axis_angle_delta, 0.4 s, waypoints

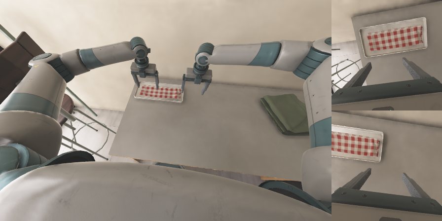R 613 -91 169, 9 0 -100, 0 -100 0, 115. L 618 198 170, 9 0 -100, 1 -100 0, 115. Base. Head 8 58. Camera 125 10 700, 52 7 -85, 14 -99 0

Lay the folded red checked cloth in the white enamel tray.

right position: -4.9 -5.4 2.5; rotation: -0.18 0.97 0.14 0.6; gripper: 12.6
left position: -4.4 -4.6 2.4; rotation: -0.02 -0.12 -0.99 0.5; gripper: 12.5
base: 0.0 0.0 0.0
